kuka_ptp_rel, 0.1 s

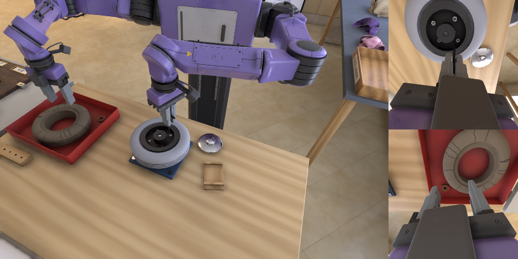R joints 126 86 58 112 -49 -114 62, 430 -420 171, 0 0 -100, 0 -100 0, 56. L joints 92 12 93 92 -50 -114 -4, 442 -48 172, 0 0 -100, -84 54 0, 8. Torso joints 711. Base. Camera 888 120 637, -67 -13 -73, -21 98 2

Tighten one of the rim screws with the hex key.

R: PTP_REL {A1 0.09, A2 -0.03, A3 0.06, A4 -0.03, A5 0.19, A6 -0.21, A7 0.11}
L: PTP_REL {A1 -1.82, A2 -0.63, A3 2.06, A4 -1.03, A5 -0.95, A6 -2.01, A7 -9.77}
L: GRIP(0.0)
SET_torso({t1 -1.1})
